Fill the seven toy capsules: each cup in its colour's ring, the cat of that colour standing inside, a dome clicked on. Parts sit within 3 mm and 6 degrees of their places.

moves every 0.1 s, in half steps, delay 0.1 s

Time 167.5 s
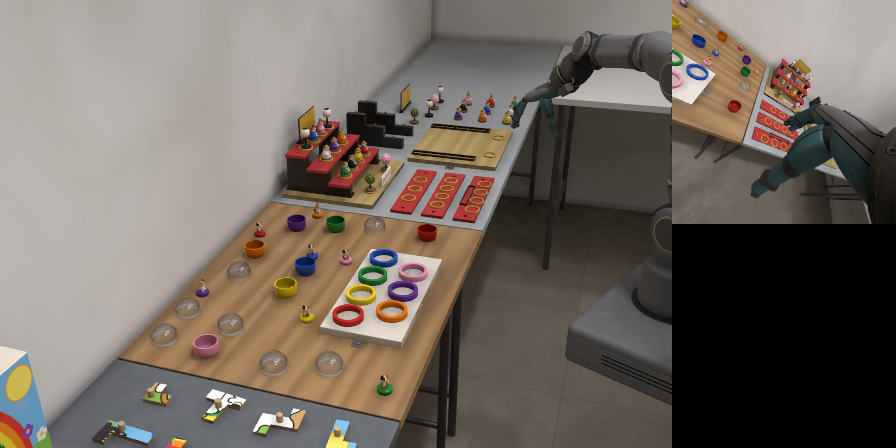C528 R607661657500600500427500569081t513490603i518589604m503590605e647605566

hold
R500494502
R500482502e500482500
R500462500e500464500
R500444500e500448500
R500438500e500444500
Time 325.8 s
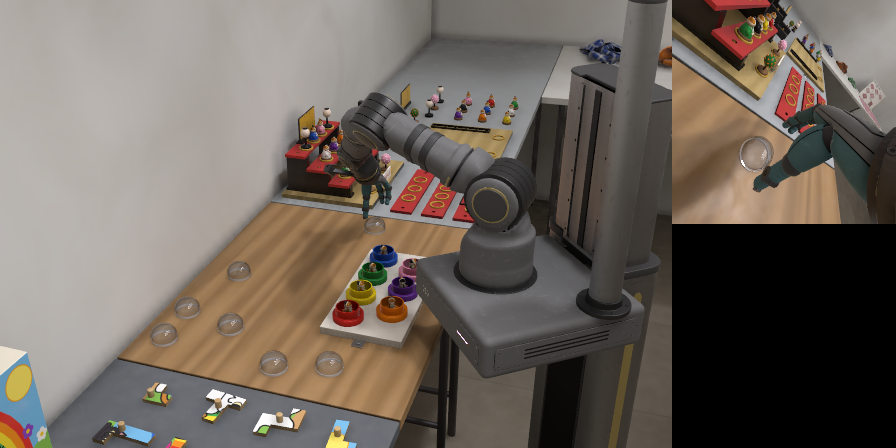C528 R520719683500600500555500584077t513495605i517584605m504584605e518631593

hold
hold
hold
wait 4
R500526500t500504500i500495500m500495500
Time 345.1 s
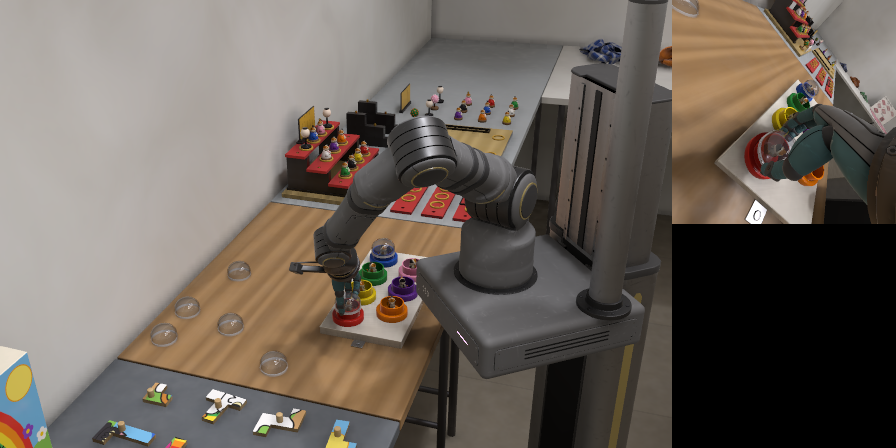C528 R501721582500600500531500595045t513510605i517567605m503567605e531615519

R498510500t500499500i500501500m500501500
R498506500t500499500i500502500m500502500
R498504500t500499500i500502500m500503500
Rt500498500i500503500m500503500
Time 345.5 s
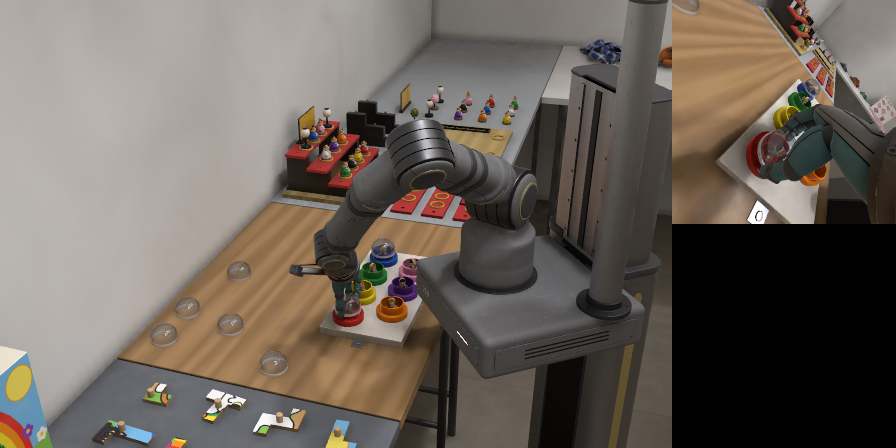C528 R501722582500600500532500595049t513507605i517568605m503569605e530616519

Rt500492500i500508500m500508500
R500498500t500489500i500513500m501512500
R500484500t500489500i500512500m501511500
R498466498t500494500
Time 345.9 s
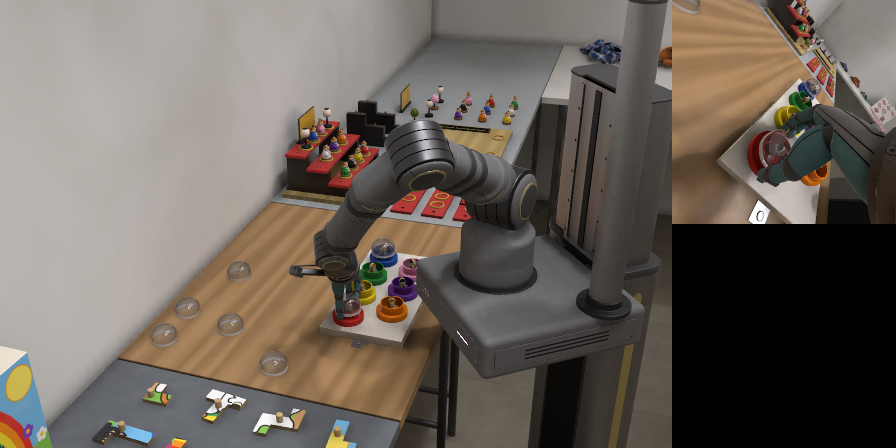C528 R501723582500600500532500595064t513501605i518577606m503577605e530616519

R489446491500496500500
R475436479500494500500e539458507
R447446452500490500500
R422464430500488500500
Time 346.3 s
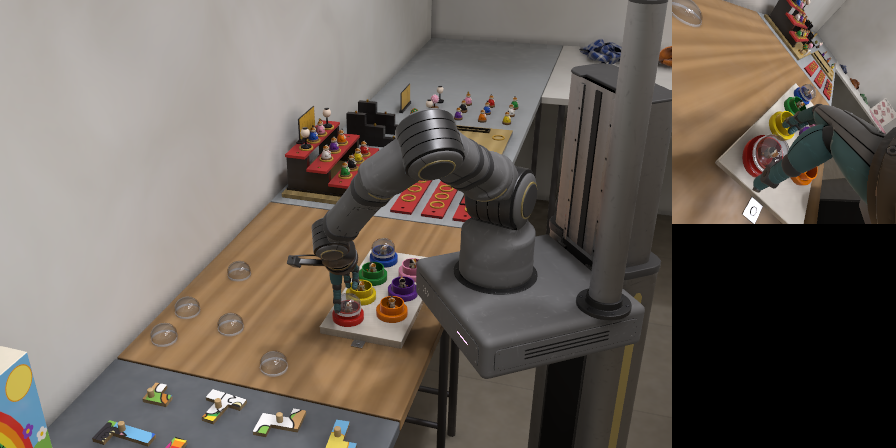C528 R499715581500600500530500595077t513494605i518584605m504583605e534611519

R404484414500486500500
R399494406500486500500
R399500406500486500500
R401504408500486500500
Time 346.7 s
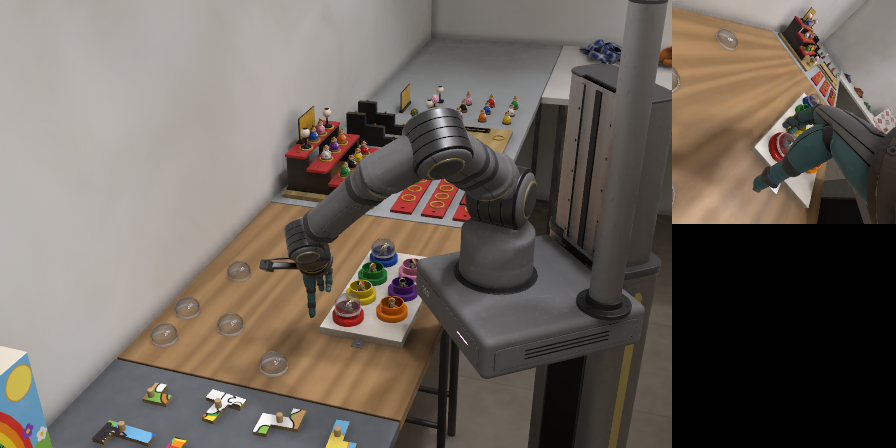C528 R485711568500600500523500597077t513494605i518584605m504583605e536612517

R408520415500486500500
R420540428498488500500
R445558449498490500500
R468562472498492500500
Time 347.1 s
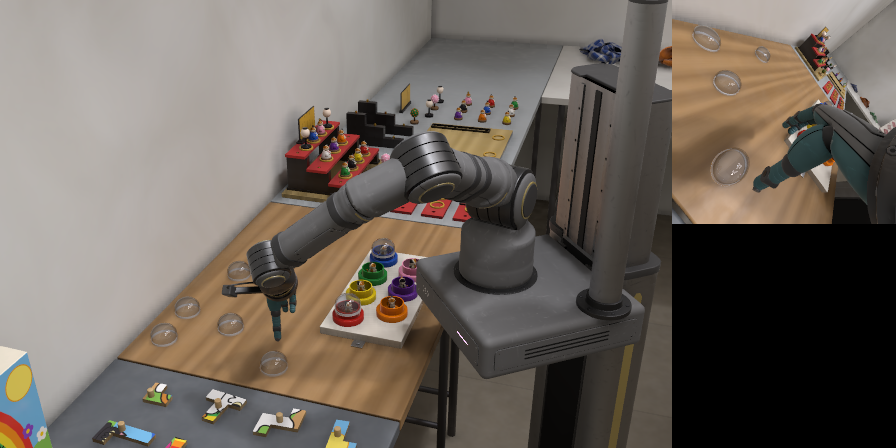C528 R470713553500600501515499599077t513494605i518584605m504583605e531621514

R489546489
hold
hold
hold
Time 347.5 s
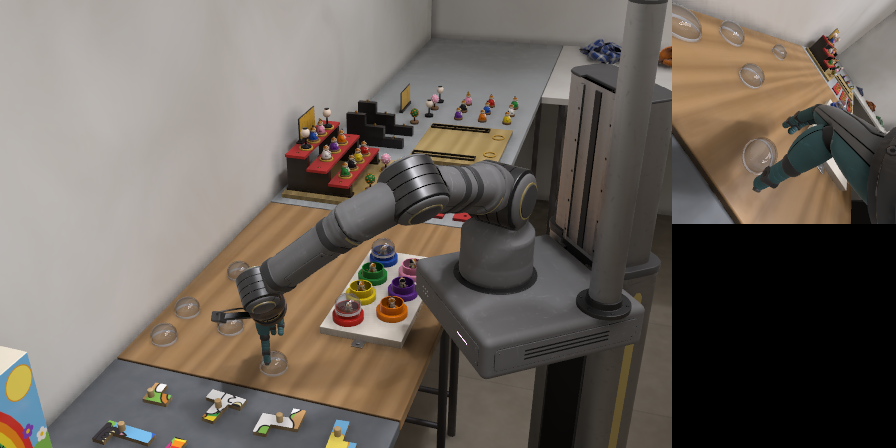C528 R466722549500600500512500599077t513494605i518584605m504583605e527628513

hold
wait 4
R500526502t500505500i500495500m500495500
R500550502500498500500t500510500i500489500m500489500
R500562502t500510500i500489500m500488500
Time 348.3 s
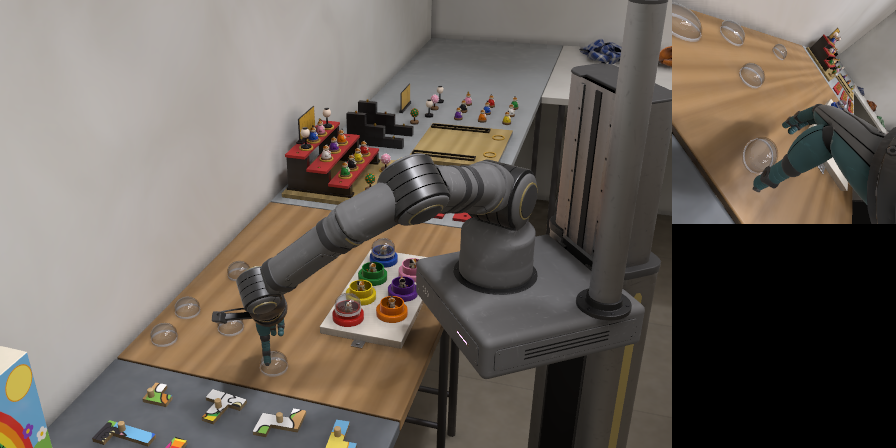C528 R466722549500600500512500599075t513496605i518583606m504582605e527628513

R498552500t500509500i500490500m500488500
R500532500t500509500i500490500m500495500
Rt500509500i500496500m500495500
Rt500499500i500501500m500499500
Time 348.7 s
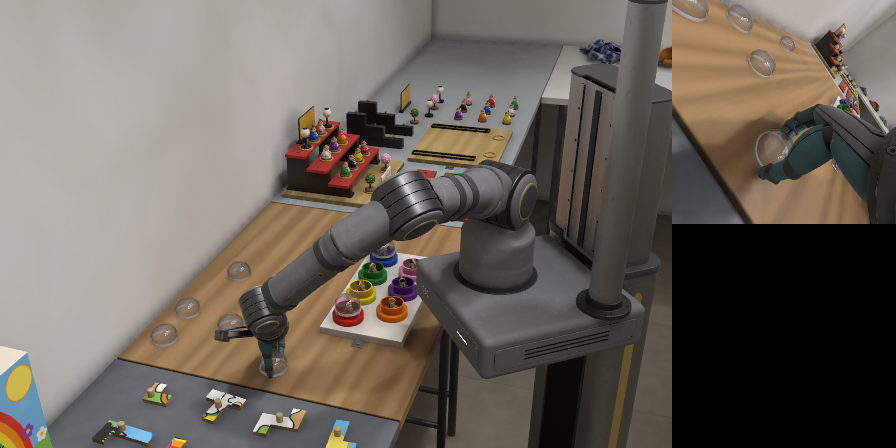C528 R466732549500600500511500599049t513507605i517569606m504569605e524634513

Rt500502500i500498500m500498500
Rt501507499i500493499m500497499
Rt501512499i500491499m500496499
hold
Rt500514498i500491499m500494499
Ri500490499
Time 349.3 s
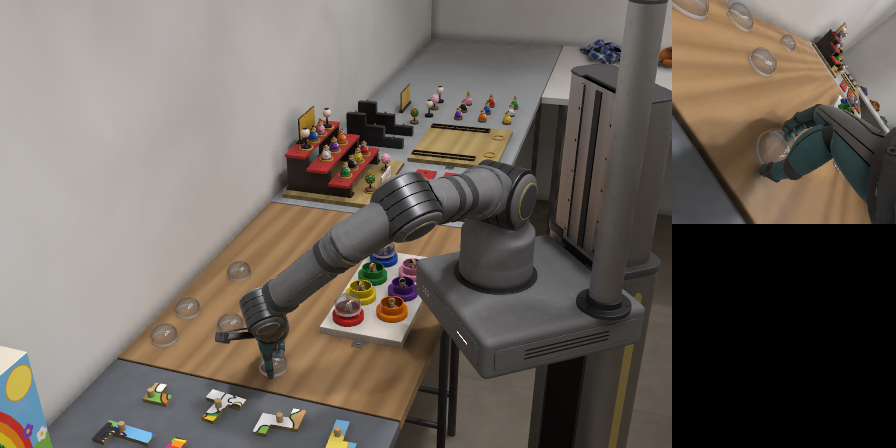C528 R466732549500600500511500599045t513509605i518567605m504567605e524634513

Rt501514498m500493499
hold
hold
R500480502500502500500
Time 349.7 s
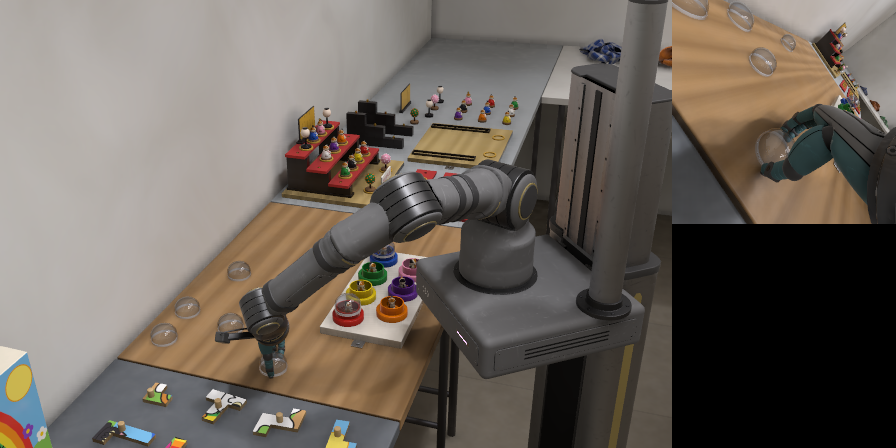C528 R466732549500600500511500599044t513510604i518566605m504565605e524634513

R501456504500506500500
R505424509500512500500
R515408518500518500500
R531404538500522500500
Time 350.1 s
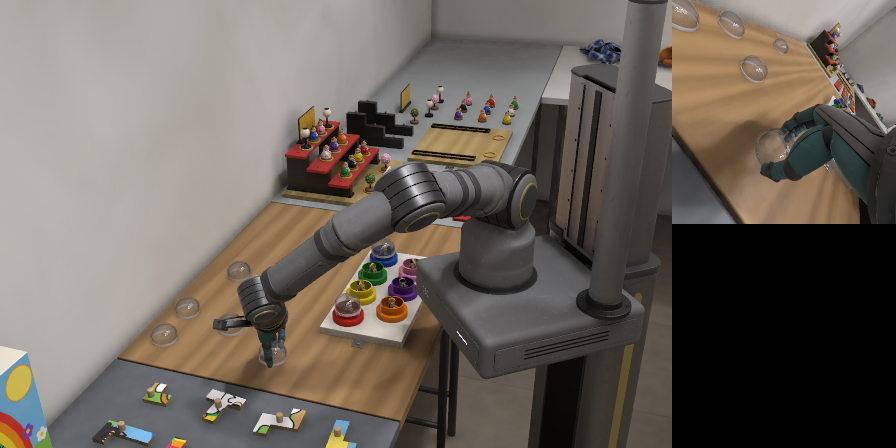C528 R466724550500600500515500599044t513510604i518566605m504565605e526631513

R548414558500524500500
R565436580500526500500
R575460591500526500500
R582482598500526498500
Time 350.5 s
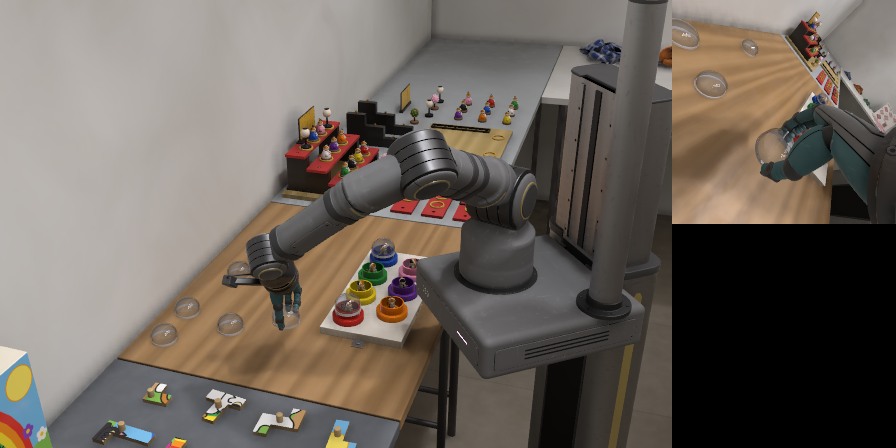C528 R474711560499600500529500596044t513510604i518566605m504565605e530619516

R584494602500526498500
R586500602500526498500
R584500602502528500500
R584500602502526500500
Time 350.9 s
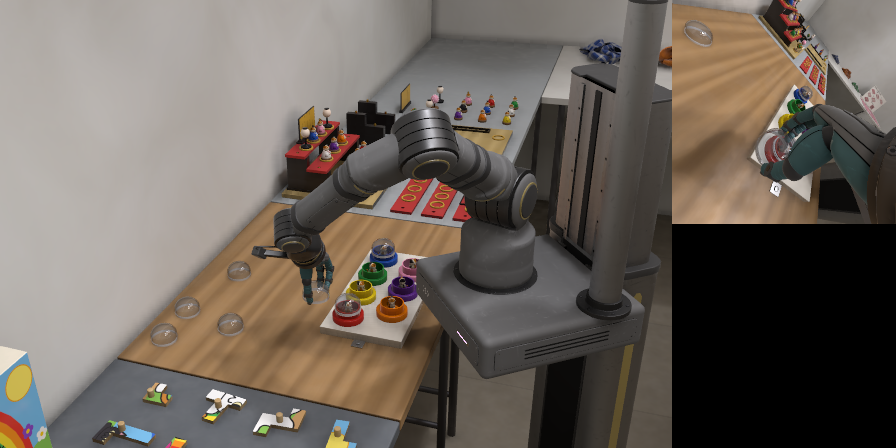C528 R488709577500600499543501590044t513510604i518566605m504565605e532613520

R582504600502526500500
R579512596500526500500
R572522587500524498500
R555534567500520498500
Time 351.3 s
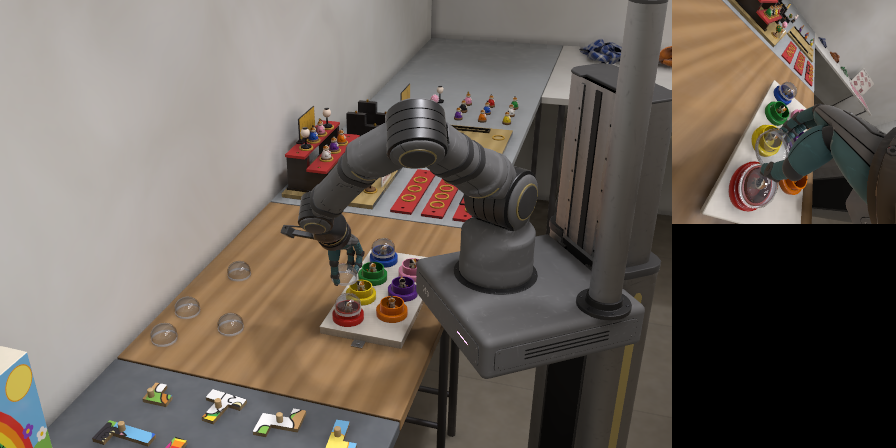C528 R502711593499600500556501583044t513510604i518566605m504565605e529611526

R538542545500516498500
R519534524
hold
hold
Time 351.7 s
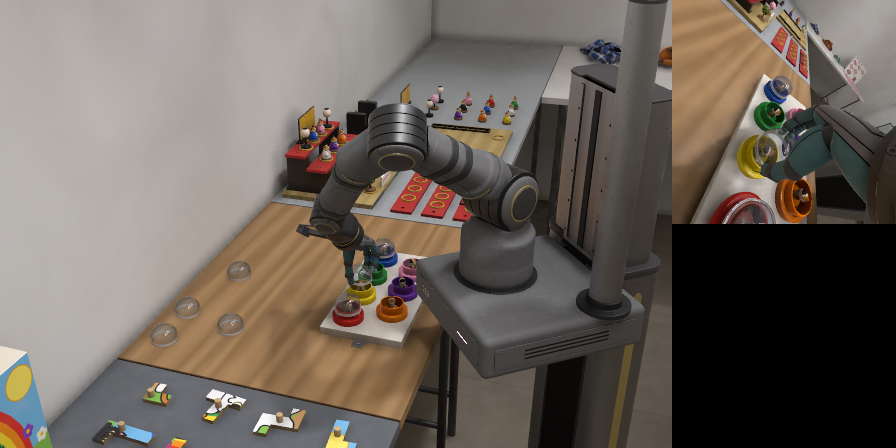C528 R509717601500600499563500577044t513509604i518566605m503565605e522614531

R500500500
hold
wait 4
R495508495513500492500
R493514491522500485500
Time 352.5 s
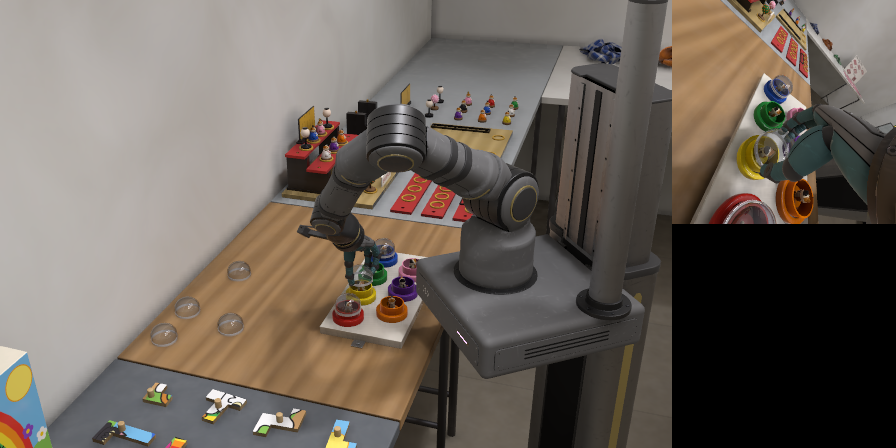C528 R509717601500600500563500577045t513508604i518567605m503565605e522614531

R493520491522500483500
R495518495
R503512504502502498500
R505508507495500505500
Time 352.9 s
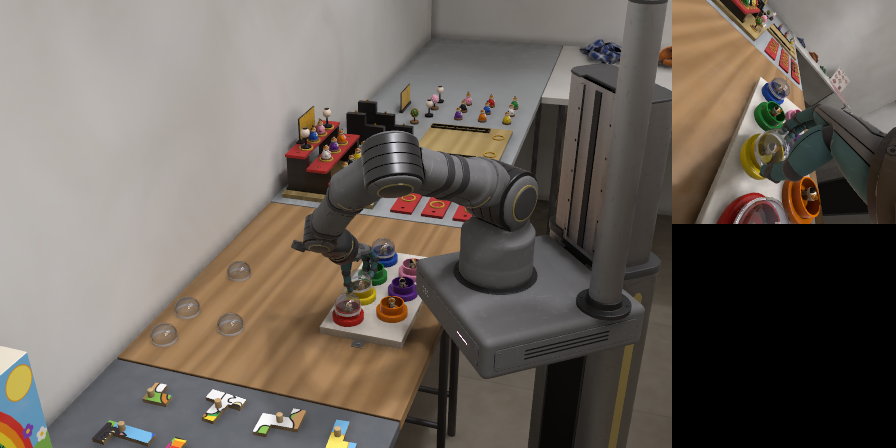C528 R508720600508599510563487577045t513508604i518567605m503565605e520622525

R508506511487500512500
R505508509482500516500
R503508506484500514500
R500506500
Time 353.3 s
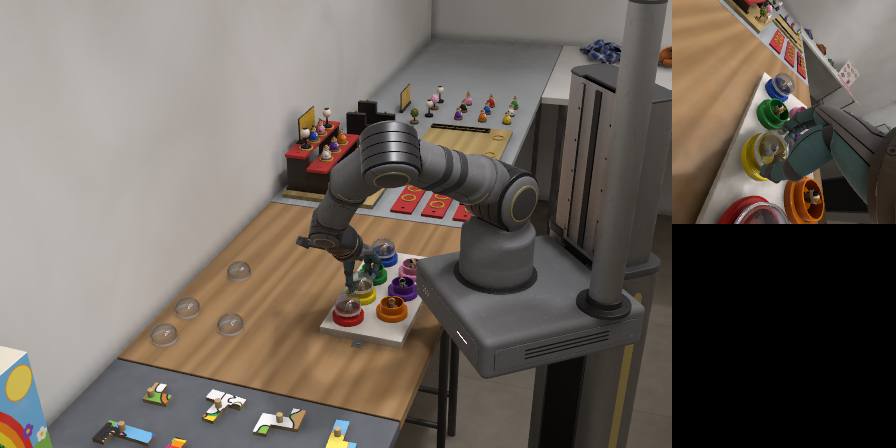C528 R509721601502600503564496577045t513508604i518567605m503565605e519620529

R498504498
hold
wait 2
R500510500t501523497i499486498m501492499
R500518500t502529494i499482496m501490498
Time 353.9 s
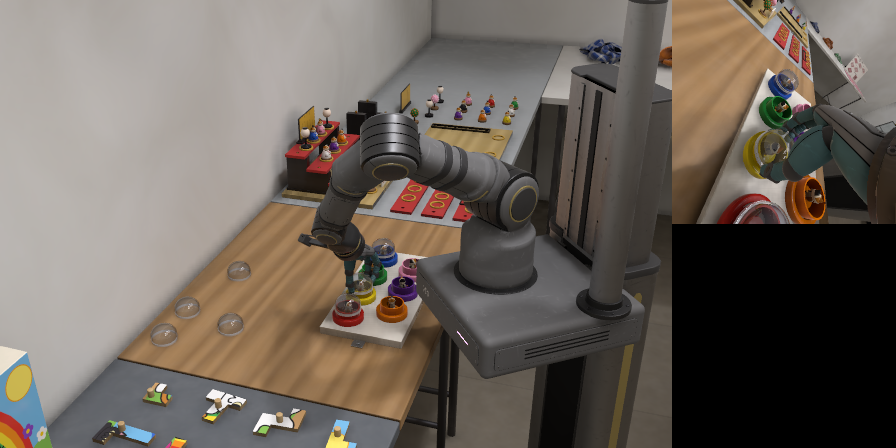C528 R509722601499600500564500577045t513508604i518567605m503566605e519618531

R500520500
Rt502530494i499481496
Rm500490498
hold
